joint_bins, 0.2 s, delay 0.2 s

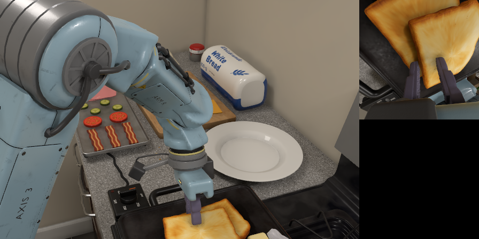R joints -7 21 27 115 -48 72 36, 432 147 110, -2 -32 -95, -10 -94 32, 25. Torso joints 525. Base. Camera 225 -333 626, 30 80 -52, 94 -35 1

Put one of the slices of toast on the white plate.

128 128 128 128 128 128 128 45 128 128 128 128
